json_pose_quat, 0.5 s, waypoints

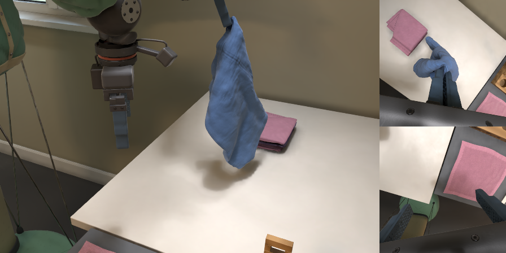R 631 -226 308, -1 0 -100, 38 -93 0, 110. L 755 101 435, 36 10 -93, 27 -96 0, 3. Base. Camera 903 -763 622, -23 85 -47, 96 26 0
{"right": {"position": [0.631, -0.226, 0.308], "rotation": [0.001, -0.981, -0.192, 0.003], "gripper": 0.110}, "left": {"position": [0.755, 0.101, 0.435], "rotation": [0.024, -0.973, -0.132, -0.189], "gripper": 0.003}, "base": [0.000, 0.000, 0.000]}

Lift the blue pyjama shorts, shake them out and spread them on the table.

{"left": {"position": [0.754, 0.101, 0.435], "rotation": [0.025, -0.973, -0.133, -0.189], "gripper": 0.000}}
